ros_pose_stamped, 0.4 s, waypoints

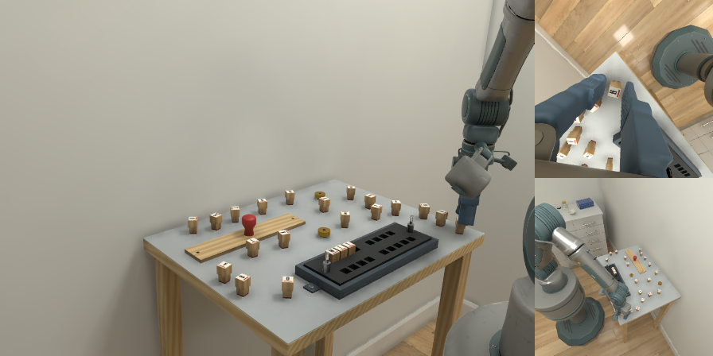R 318 -414 42, 0 0 -100, -45 89 0, 29. Camera -35 643 494, 63 -70 -34, -74 -67 2
pose: {position: {x: 0.3176, y: -0.4144, z: 0.0424}, orientation: {x: 0.232, y: -0.973, z: 0.000, w: 0.000}}
gripper: {position: 0.0287}

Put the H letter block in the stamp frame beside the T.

pose: {position: {x: 0.3190, y: -0.4159, z: 0.0264}, orientation: {x: 0.232, y: -0.973, z: 0.000, w: 0.000}}
